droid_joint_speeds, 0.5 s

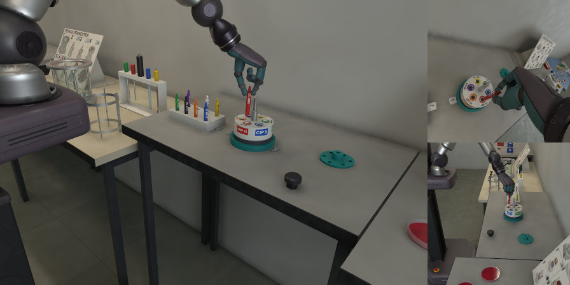R joints -7 36 -40 106 24 10 7, 531 -252 166, 2 -2 -100, 65 -76 3, 1, tips 15 35 124, 16 58 126, 6 44 65, -10 41 58, -21 41 53. Torso joints 753. Base. Camera -222 -680 422, 73 53 -43, 59 -80 2

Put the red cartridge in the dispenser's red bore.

[0.02, 0.04, 0.03, 0.00, 0.02, -0.03, 0.01, 1.00, 0.000, 0.000, 0.000, 0.000, 0.000, 0.000, 0.000, 0.000, 0.000, 0.000, 0.000, 0.000, 0.000, 0.000, 0.000, 0.000, 0.000, 0.000, 0.000]
